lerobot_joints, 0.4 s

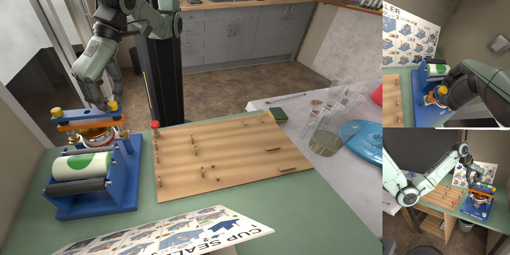R joints 53 9 110 -12 -85 17, 382 -448 1034, 0 0 -100, 29 -96 0, 13, tips 20 36 148, 31 77 150, 8 59 147, -13 51 67. Torso joints 807. Camera 851 -519 1328, -57 44 -69, 62 79 -1
{"j1.pos": 53.4, "j2.pos": 9.4, "j3.pos": 110.5, "j4.pos": -11.8, "j5.pos": -84.9, "j6.pos": 16.9, "grip.pos": 11, "thumb_x.pos": 19.8, "thumb_y.pos": 35.8, "thumb_z.pos": 148.2, "index_x.pos": 31.0, "index_y.pos": 76.9, "index_z.pos": 150.3, "middle_x.pos": 7.9, "middle_y.pos": 59.1, "middle_z.pos": 146.7, "ring_x.pos": -13.3, "ring_y.pos": 51.2, "ring_z.pos": 67.4, "t1.pos": 806.9}

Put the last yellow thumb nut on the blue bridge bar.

{"j1.pos": 44.8, "j2.pos": 14.8, "j3.pos": 102.9, "j4.pos": -32.8, "j5.pos": -97.5, "j6.pos": 52.5, "grip.pos": 2, "thumb_x.pos": 20.2, "thumb_y.pos": 41.0, "thumb_z.pos": 147.1, "index_x.pos": 30.0, "index_y.pos": 73.0, "index_z.pos": 149.6, "middle_x.pos": 7.6, "middle_y.pos": 60.7, "middle_z.pos": 148.0, "ring_x.pos": -13.2, "ring_y.pos": 49.1, "ring_z.pos": 76.9, "t1.pos": 806.9}
